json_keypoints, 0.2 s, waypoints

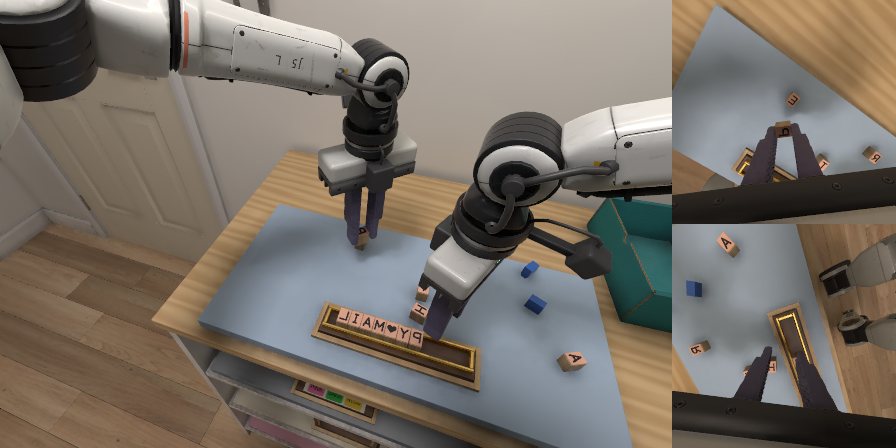R 407 -73 99, 0 1 -100, -84 55 0, 38. L 531 64 110, 0 0 -100, 61 -80 0, 23. Base. Camera 149 19 512, 69 16 -71, 23 -97 0
{"right": {"points": [406.8, -73.5, 219.5, 431.5, -88.5, 99.5, 382.9, -56.8, 99.5]}, "left": {"points": [530.6, 64.6, 229.7, 544.1, 47.2, 109.8, 518.0, 81.4, 109.7]}, "base": [0.0, 0.0, 0.000]}

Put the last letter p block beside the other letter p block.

{"right": {"points": [409.2, -140.4, 218.5, 430.1, -161.7, 98.7, 389.8, -119.9, 98.3]}, "left": {"points": [500.5, 35.9, 230.7, 512.5, 23.8, 110.7, 487.5, 46.9, 110.8]}, "base": [-0.1, 0.0, 0.000]}
